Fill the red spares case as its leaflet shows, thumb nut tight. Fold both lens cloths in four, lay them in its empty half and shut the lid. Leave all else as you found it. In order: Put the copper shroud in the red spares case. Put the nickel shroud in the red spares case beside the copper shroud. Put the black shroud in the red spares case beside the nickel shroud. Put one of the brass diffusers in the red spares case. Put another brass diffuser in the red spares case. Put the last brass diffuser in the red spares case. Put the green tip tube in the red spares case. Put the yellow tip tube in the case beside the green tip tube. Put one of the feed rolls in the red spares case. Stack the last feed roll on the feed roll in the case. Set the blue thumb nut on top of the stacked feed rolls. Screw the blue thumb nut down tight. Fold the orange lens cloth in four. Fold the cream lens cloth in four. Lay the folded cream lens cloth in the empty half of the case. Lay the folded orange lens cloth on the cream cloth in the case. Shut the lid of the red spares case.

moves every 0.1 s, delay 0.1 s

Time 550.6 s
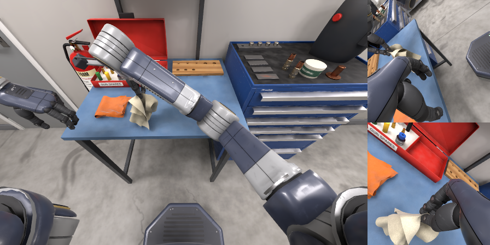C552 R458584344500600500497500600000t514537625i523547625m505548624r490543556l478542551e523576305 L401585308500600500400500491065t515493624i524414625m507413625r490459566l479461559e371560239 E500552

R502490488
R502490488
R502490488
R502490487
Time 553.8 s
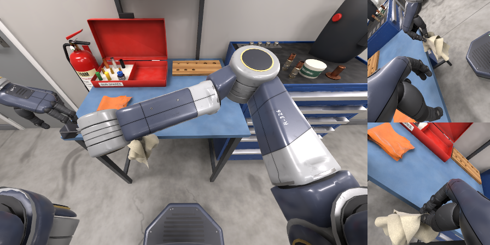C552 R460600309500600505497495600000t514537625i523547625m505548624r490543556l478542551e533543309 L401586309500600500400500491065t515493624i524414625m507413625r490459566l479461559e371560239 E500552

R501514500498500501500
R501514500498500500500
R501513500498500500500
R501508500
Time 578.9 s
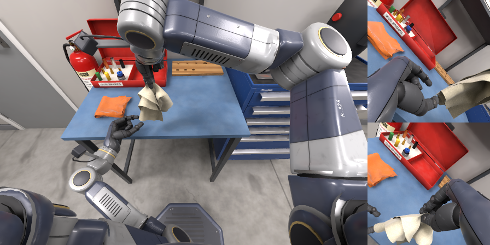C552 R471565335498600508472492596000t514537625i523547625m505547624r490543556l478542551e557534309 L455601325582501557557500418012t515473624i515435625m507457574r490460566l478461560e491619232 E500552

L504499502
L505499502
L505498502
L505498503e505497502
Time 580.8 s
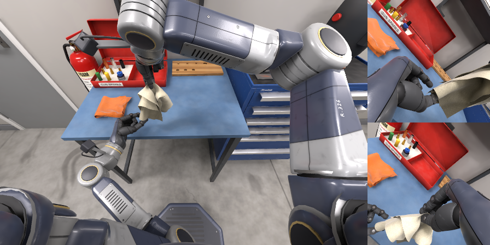C552 R471566335498600508472492596000t514537625i523547625m505547624r490543556l478542551e557534309 L459600328582501557557500418003t515466625i516439626m507457574r490460566l478461560e493617232 E500552

Lt500495500i501507500
Lt500495500i501507499
Lt500494500i501506499
Lt500492499i501507498
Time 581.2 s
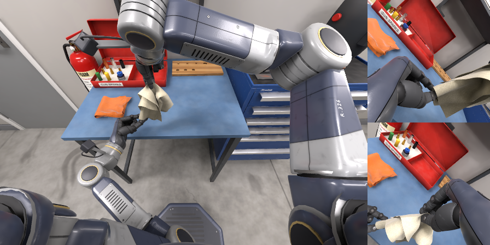C552 R471565335498600508472492596000t514537625i523547625m505547624r490543556l478542551e557534309 L459600328582501557557500418000t515461625i516446626m507457574r490460566l478461560e493617232 E500552

hold
Lt500493498l501500499
Lt501489496i502512496m500500498r500500498l501500498
Lt501485494i502516494m500500497r500500497l501500497
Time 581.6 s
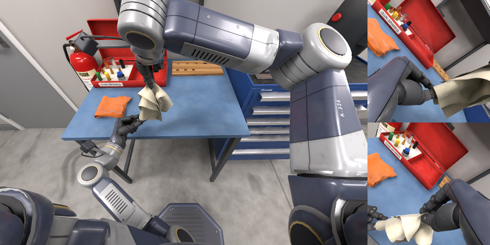C552 R471565335498600508472492596000t514537625i523547625m505547624r490543556l478542551e557534309 L459600328582501557557500418000t515460626i516445626m507457574r490460566l479461560e493617232 E500552

Lm500500497r500500497
Li503515495m500500497r500500497l501500497
Lm500500497r500500497
Lm500500497r500500497l500500498
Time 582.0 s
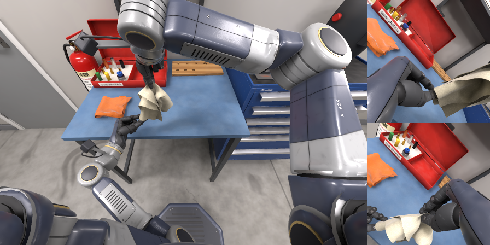C552 R471565335498600508472492596000t514537625i523547625m505547624r490543556l478542551e557534309 L459600328582501557557500418000t515461625i517447626m507456570r490460562l479461556e493617232 E500552

Lt501485495m500500497r500500497l500500498
Lm500500497l500500498
Lm500500497r500499497l500499498
Lm500500497l500499498
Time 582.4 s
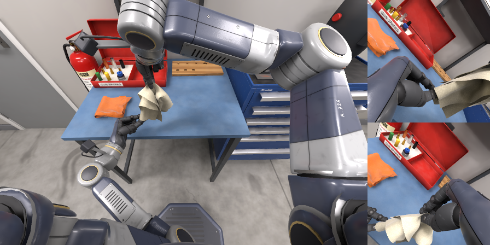C552 R471565335498600508472492596000t514537625i523547625m505547624r490543556l478542551e557534309 L459600328582501557557500418000t515461625i518447626m507456566r490460559l479461553e493617232 E500552

hold
Lm500499498r499499499l500499499
hold
Lm500499499r500499499l500499499
Lr500499499l500499499
L497499497
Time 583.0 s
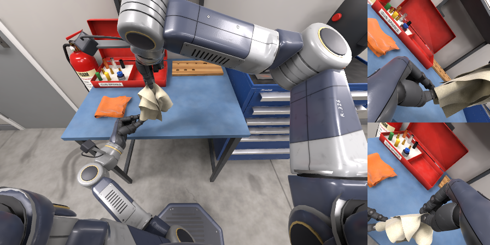C552 R471565335498600508472492596000t514537625i523547625m505547624r490543556l478542551e557534309 L459600328582501557557500418000t515461625i518447626m507455563r490458557l478459551e493617232 E500552

L494499495r500499499
L493499494
L493499494
L494499494
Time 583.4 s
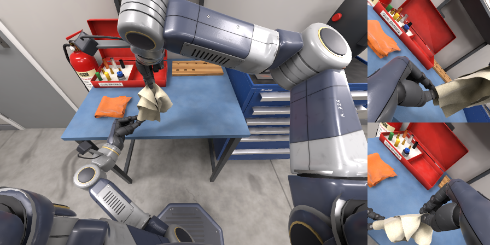C552 R471565335498600508472492596000t514537625i523547625m505547624r490543556l478542551e557534309 L457600326582501557557500418000t515461625i518447626m507455563r490457556l478458551e492618232 E500552

L494499495
L496499496
hold
hold
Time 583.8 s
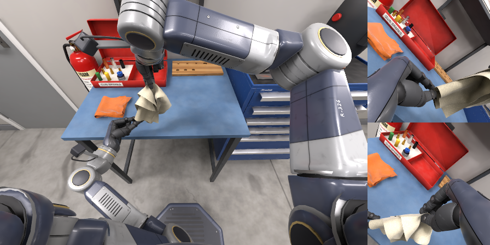C552 R471566335498600508472492596000t514537625i523547625m505547624r490543556l478542551e557534309 L455599324582501557557500418000t516461625i518447626m507455563r490457556l478458551e491619233 E500552

hold
hold
hold
hold
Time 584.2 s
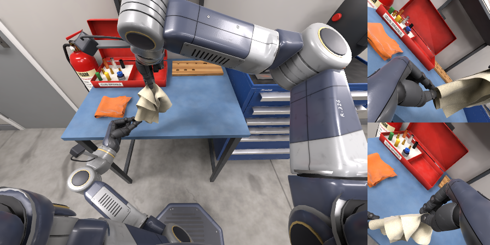C552 R471566335498600508472492596000t514537625i523547625m505547624r490543556l478542551e557534309 L455599324582501557557500418000t516461625i518447626m507455563r490457556l478458551e491619233 E500552

hold
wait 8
L496496501
L492493503
L490492503
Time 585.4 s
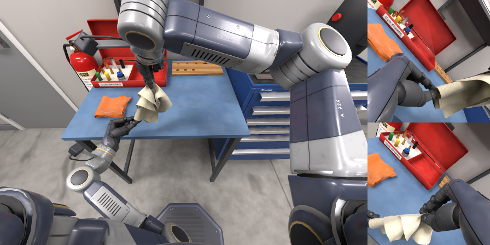C552 R471565336498600508472492596000t514537625i523547625m505547624r490543556l478542551e557534309 L453598325582501557557500418000t516461625i518447626m507455563r490457556l478458551e488621234 E500552

L490493503e481513500
L490492503e478513498
L490492503e477512498
L490491503e478511500
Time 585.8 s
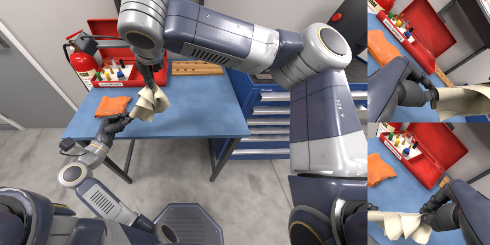C552 R471565335498600508472492596000t514537625i523547625m505547624r490543556l478542551e557534309 L449595327582501557557500418000t516461625i518447626m507455563r490457556l478458551e482625234 E500552

L490491503e477511502
L491490503499501503500
L493489502497504506500
L494488502496506507500
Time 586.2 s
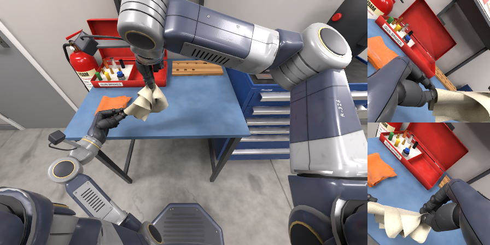C552 R471565335498600508472492596000t514537625i523547625m505547624r490543556l478542551e557534309 L445591328583504556556501417000t516461625i518447626m507455563r490457556l478458551e470630234 E500552

L493487502496506507500
L493486502496505507500
L494487502496505507500e440498505
L494487502497506507500e444493509
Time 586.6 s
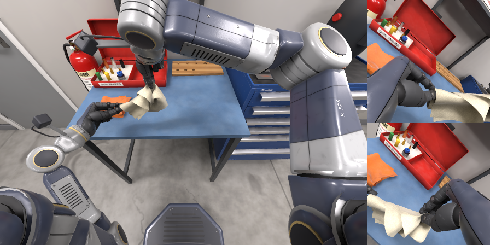C552 R471565335498600508472492596000t514537625i523547625m505547624r490543556l478542551e557534309 L442586329586517547548500412000t516461625i518447626m507455563r490457556l478458551e443634234 E500552

L494488502497506507500e450489509
L497492501
L500497499
L501499498500500500500
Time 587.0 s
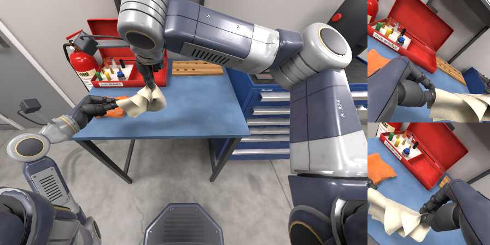C552 R471565335498600508472492596000t514537625i523547625m505547624r490543556l478542551e558534309 L440583330588525541542500409000t516461625i518447626m507455563r490457556l478458551e424631237 E500552

hold
hold
hold
hold
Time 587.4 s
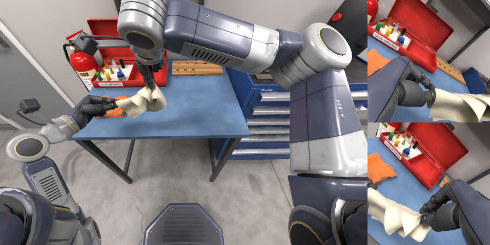C552 R471565335498600508472492596000t514537625i523547625m505547624r490543556l478542551e557534309 L440583330588525541542500409000t516461625i518447626m507455563r490457556l478458551e424631237 E500552

hold
hold
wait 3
Rt504529487i496489495m500490494 L502496500
Rt503516493i499499499m501500497r500499502l501499503 L504493501
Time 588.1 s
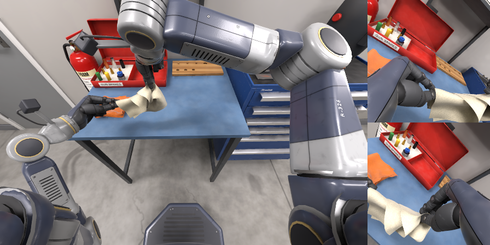C552 R471565335498600508472492596000t514537625i523547625m505547624r490543556l478542551e557534309 L440583330588525541542500409000t516461625i518447626m507455563r490457556l478458551e424631237 E500552

Rt502499498i502511500m501512500r500498507l501497505 L505491501500500501500
Rt502492499i504515500m502516501r500498508l501498507 L505491500
Rt501490500i502515500m501515502 L505492500
Rt500495501i501507500m500504501r500499503l500500504 L504492500
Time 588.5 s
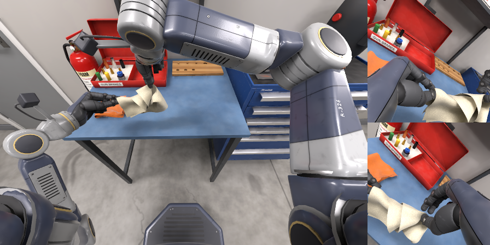C552 R471565335498600508472492596015t515532624i524562625m506563625r490541564l479539558e557534309 L442579331588526541542500409000t516461625i518447626m507455563r490457556l478458551e419629239 E500552

R502498499t500492500i500508500m500507500r500500502l500500502 L504491500
R502497499t500489500i500510500m500510500r500500501 L503491500
R502496499r500500501 L503492500
R502496499e500505502 L503492500
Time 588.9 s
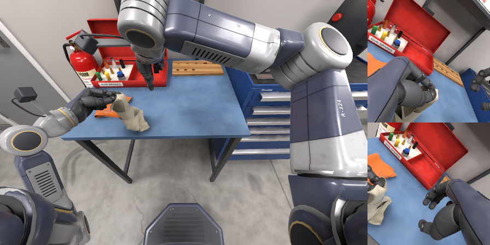C552 R471565335498600508472492596033t515523624i524571625m507571625r490541566l479539560e557534309 L443576331588526541542500409000t516461625i518447626m507455563r490457556l478458551e416628240 E500552

R502496499e499508503 L503492500
R504497499500500501500t500497500i500503500m500503500e502510503 L502491500
R511497498500501506500t500495500i500505500m500505500e515510501 L502489501
R519497497499503511500 L503487501
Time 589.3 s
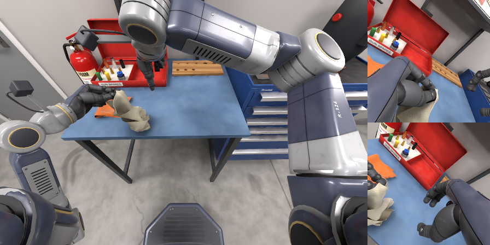C552 R473563335496600508472491596042t515518624i524575626m507576625r490540566l479539560e558536309 L444573332588526541542500409000t516461625i518447626m507455563r490457556l478458551e412626242 E500552

R524496497499504513500 L505486501
R524497497499504514500 L505485501
R523497496499504514500 L503485502
R523497496498504513500 L502486502
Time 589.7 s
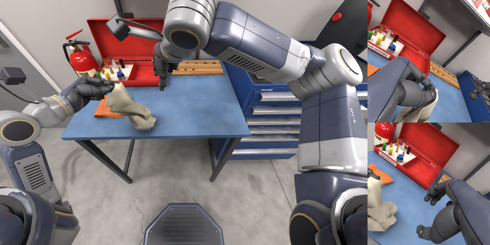C552 R482562334474596508481487597049t515515624i524579626m507579625r490540566l479539560e574544308 L445566333588526541542500409000t516461625i518447626m507455563r490457556l478458551e403620248 E500552

R523497497498504513500e532519491 L503486501
R523498497499504513500e531520489 L503486501
R523498496499504513500e529523488 L503486502
R522498496499504513500e527526487 L504486502
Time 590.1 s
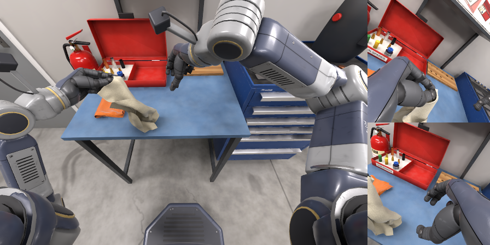C552 R490561334458591508489486598049t515515624i524579626m507579625r490540566l479539560e585551305 L446561334588526541542500409000t516461625i518447626m507455563r490457556l478458551e400617251 E500552

R517500497499504514500e523526487 L504485501
R511504497498504514500 L504486501
R509504496498504514500 L504486501e492487507
R509504496499504514500 L504486501e492487507
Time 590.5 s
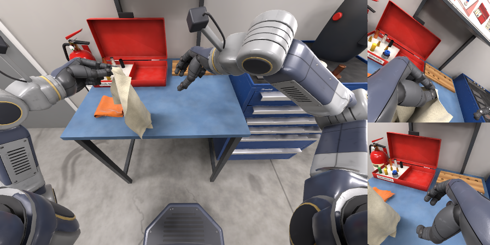C552 R496561332439578509499487599049t515515624i524579626m507579625r490540566l479539560e596565298 L447554335588526541542500409000t516461625i518447626m507455563r490457556l478458551e393610257 E500552

R509504496499504514500 L504487500e493487509
R509505496498504514500 L505487501e492488510
R509505496498504514500 L504486501
R508505496499504515500 L504486501
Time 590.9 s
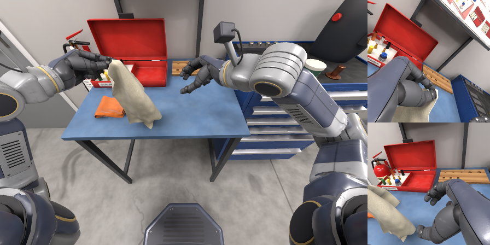C552 R499563331426566511506490599049t515515624i524579626m507579625r490540566l479539560e600575293 L449549336588526541542500409000t516461625i518447626m507455563r490457556l478458551e391605260 E500552

R508505496499504515500 L504486501
R508505496499504514500 L504486501
R508505496499504514500 L505487501
R508505496499504514500 L505487501
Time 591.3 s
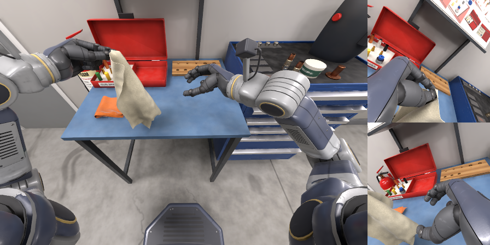C552 R502564330414548515514494599049t515515624i524579626m507579625r490540566l479539560e601591284 L451543337588526541542500409000t516461625i518447626m507455563r490457556l478458551e388599264 E500552

R508505496498504514500 L504486501
R507504496498504513500 L504487500
R504502497499502508500 L502492499
R502501498500501503500 L501497499
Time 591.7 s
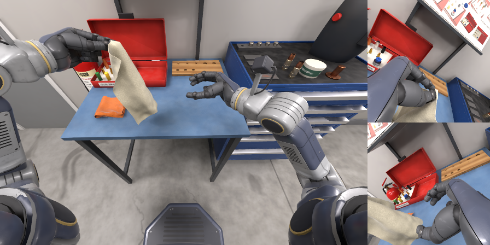C552 R505566329407531520521500598049t515515624i524579626m507579625r490540566l479539560e598606273 L452538338588526541542500409000t516461625i518447626m507455563r490457556l478458551e386593268 E500552

hold
hold
R500499499
hold
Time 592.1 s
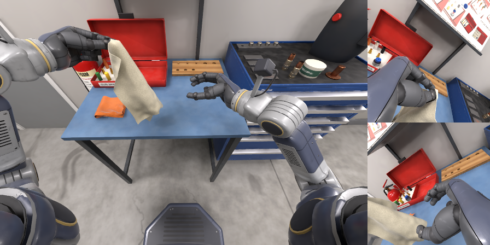C552 R505566329407530520521500598049t515515624i524579626m507579625r490540566l479539560e598608272 L452538338588526541542500409000t516461625i518447626m507455563r490457556l478458551e386593269 E500552

hold
L501499498
hold
hold
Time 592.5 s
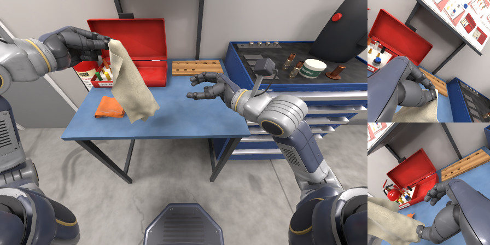C552 R505566329407530520521500598049t515515624i524579626m507579625r490540566l479539560e598608272 L453538338588526541542500409000t516461625i518447626m507455563r490457556l478458551e386593269 E500552

hold
hold
hold
hold
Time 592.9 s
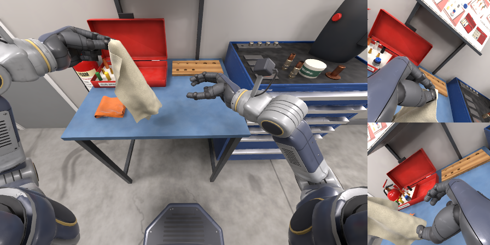C552 R505566329407530520521500598049t515515624i524579626m507579625r490540566l479539560e598608272 L453538338588526541542500409000t516461625i518447626m507455563r490457556l478458551e386593269 E500552

hold
hold
hold
hold
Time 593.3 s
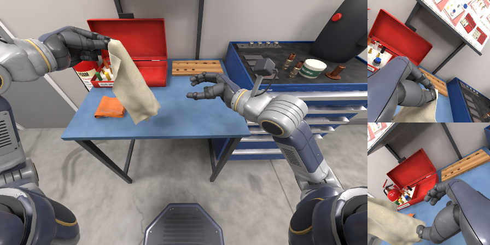C552 R505566329407530520521500598049t515515624i524579626m507579625r490540566l479539560e598608272 L453538338588526541542500409000t516461625i518447626m507455563r490457556l478458551e386593269 E500552

hold
hold
hold
hold
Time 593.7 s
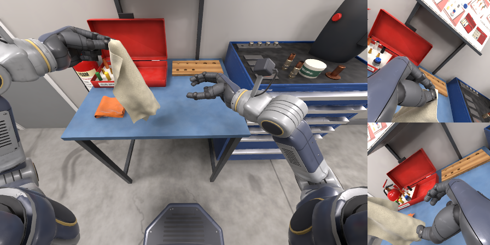C552 R505566329407530520521500598049t515515624i524579626m507579625r490540566l479539560e598608272 L452538338588526541542500409000t516461625i518447626m507455563r490457556l478458551e386593269 E500552

hold
hold
hold
hold
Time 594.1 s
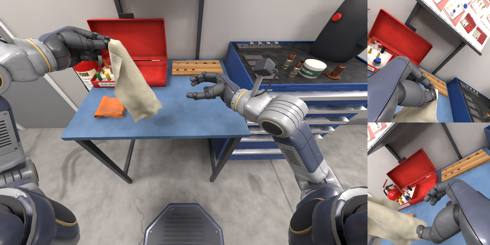C552 R505566329407530520521500598049t515515624i524579626m507579625r490540566l479539560e598608272 L452538338588526541542500409000t516461625i518447626m507455563r490457556l478458551e386593269 E500552

hold
hold
hold
hold
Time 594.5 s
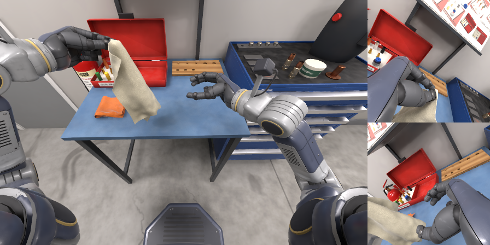C552 R505566329407530520521500598049t515515624i524579626m507579625r490540566l479539560e598608272 L453538338588526541542500409000t516461625i518447626m507455563r490457556l478458551e386593269 E500552

hold
hold
hold
hold
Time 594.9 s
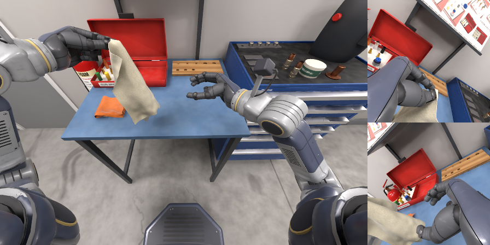C552 R505566329407530520521500598049t515515624i524579626m507579625r490540566l479539560e598608272 L453538338588526541542500409000t516461625i518447626m507455563r490457556l478458551e386593269 E500552

hold
hold
hold
hold
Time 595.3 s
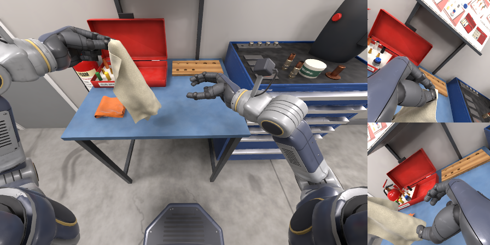C552 R505566329407530520521500598049t515515624i524579626m507579625r490540566l479539560e598608272 L453538338588526541542500409000t516461625i518447626m507455563r490457556l478458551e386593269 E500552

hold
hold
hold
hold
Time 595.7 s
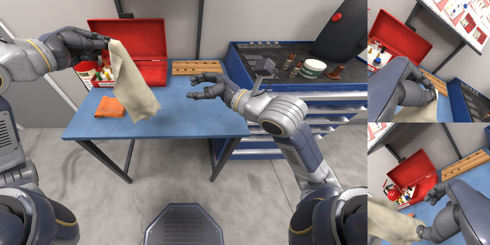C552 R505566329407530520521500598049t515515624i524579626m507579625r490540566l479539560e598608272 L453538338588526541542500409000t516461625i518447626m507455563r490457556l478458551e386593269 E500552

hold
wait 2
Rt500498501i499503501m500499499
Rt500492501i497510501m499485493
Rt500483501i495519500m498469474
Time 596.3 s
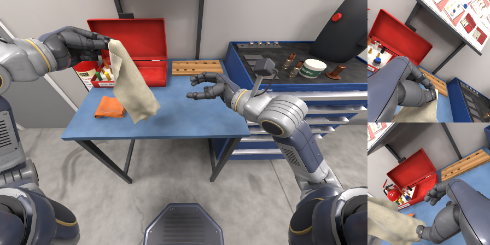C552 R505566329407530520521500598050t515514624i524580626m507579625r490540566l479539560e598608272 L453538338588526541542500409000t516461625i518447626m507455563r490457556l478458551e386593269 E500552

Rt501480500i494519499m499470461
Rt500481498i494516497m499482460
Rm500494479
Rm501498493
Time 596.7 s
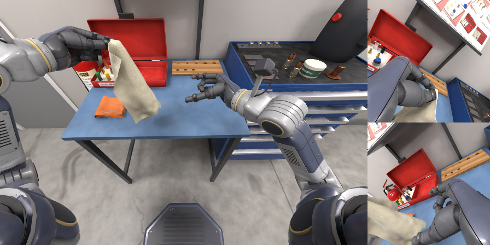C552 R505566329407530520521500598066t515493624i518602625m505545585r490540566l479539560e598608272 L453538338588526541542500409000t516461625i518447626m507455563r490457556l478458551e386593269 E500552

Rm501500496
Rm501500496
hold
hold
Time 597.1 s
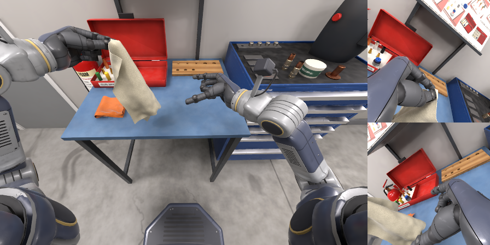C552 R505566329407530520521500598072t515488623i515605624m506544575r490540566l479539560e598608272 L452538338588526541542500409000t516461625i518447626m507455563r490457556l478458551e386593269 E500552

R495495497499501500500t500505501i500499500e502492510
R491490494498502501500t500515502i499491502
R489488494498502501500t500516501i500486501
R488488494498502501500t500513500i500485501
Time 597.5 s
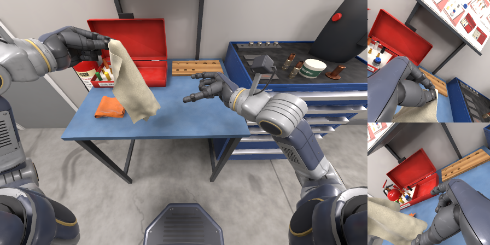C552 R503564328407530521522501597064t515494624i515602624m506543574r490540566l479539560e598605276 L452538338588526541542500409000t516461625i518447626m507455563r490457556l478458551e386593269 E500552

R488488494499502501500t500510500i500489500
R489488494499503501500t500513500i500488500
R489489494498503501500t500515500i500488500
R489489494498502501500t500512500i500488500
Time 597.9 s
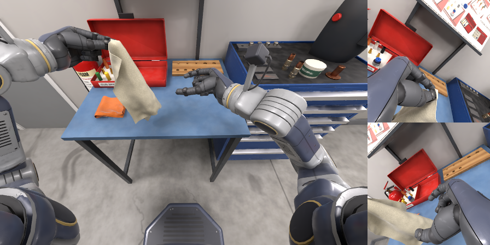C552 R498558326407529524526505596035t515513625i515582625m506543574r490540566l479539560e592597288 L453538338588526541542500409000t516461625i518447626m507455563r490457556l478458551e386593269 E500552

R489489494498502501500t500509500i500489500
R489488494498503501500t501504499i501493499m500500499r500500499l500500499
R489488494498503501500t500499500i500497500m499500500r500499500l501500500e487478521
R489489493498502501500t500503499i500495499m499500500r500499500
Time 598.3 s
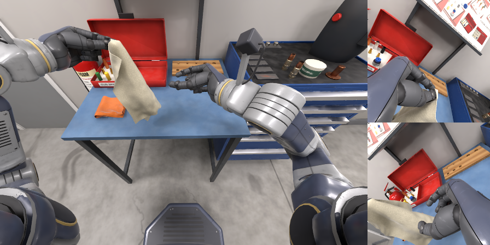C552 R493554324408528526529508595018t515523624i515571625m506543574r490540566l479539560e588591295 L453538338588526541542500409000t516461625i518447626m507455563r490457556l478458551e386593269 E500552

R489489493498502501500t501513497i501487497m500500498r500500498l500500498
R489488494498502501500t500503500i500498500m501500500r500501500l500499500
R489488494498502500500t501508499i501492499m501500498r500501498l500500499
R489489494498502500500t499493502i499507502m500500502r500500501l500500501
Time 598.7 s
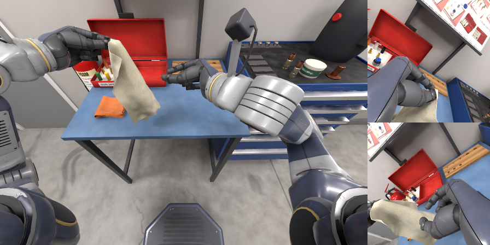C552 R488549322408528528532511594007t516531623i516562624m506543573r490540565l479539558e581582303 L453538338588526541542500409000t516461625i518447626m507455563r490457556l478458551e386593269 E500552

R489489494498503501500r500500501
R489488494498503501500
R489488494498502501500
R490489494499502501500t500501500i499500500e485482507
